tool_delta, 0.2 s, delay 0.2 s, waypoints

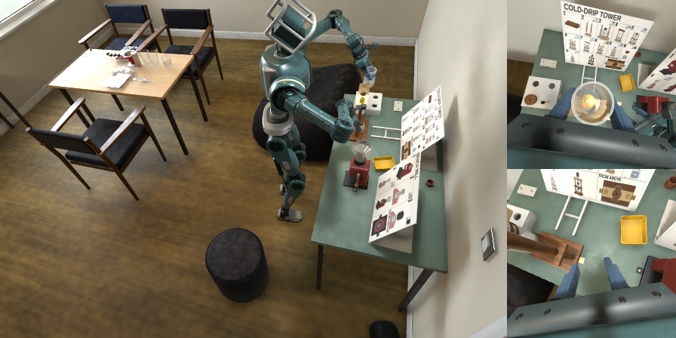R 417 1282 1324, 48 87 12, 24 0 -97, 45. L 500 1071 1501, 50 84 -20, -38 0 -93, 58. Base. Camera 2224, -10 76 64, 99 13 0

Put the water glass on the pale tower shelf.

R500499500500498500500 L477516503499500502490
